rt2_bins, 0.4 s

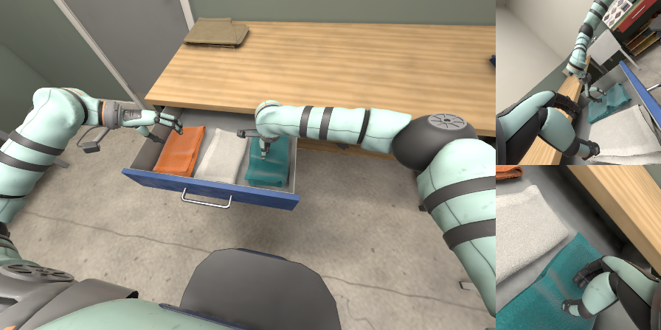R 533 48 723, -37 0 -93, 93 0 -37, 31, tips 13 17 104, 18 61 105, 3 61 105. L 454 312 872, 15 -30 -94, -42 84 -34, 53, tips 13 -6 105, 18 -72 105, 4 -72 105. Base. Head 12 46. Camera 206 18 1230, 47 14 -87, 19 -98 -5

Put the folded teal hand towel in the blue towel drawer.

0 133 132 127 128 140 128 187 128 134 128 128 124 128 128 125 128 128 128 128 128 128 128 86 128 128 128 128 128 128 128 128 128 128 128 128 128 128
